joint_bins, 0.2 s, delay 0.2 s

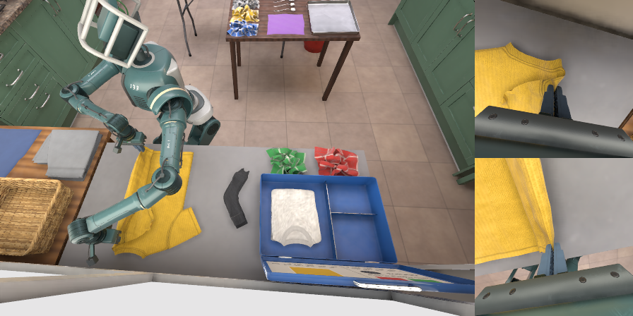R joints 87 -11 -89 100 87 -92 64, 258 139 840, 0 1 -100, 74 -68 0, 3. L joints 89 59 -89 68 -90 89 57, 529 455 839, 2 -1 -100, 75 -67 2, 4. Torso joints 276. Base. Camera 177 865 1725, -25 -39 -89, -78 62 -5

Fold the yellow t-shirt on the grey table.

131 124 133 126 132 124 130 1 132 131 130 130 128 133 127 2 128 128 128 128
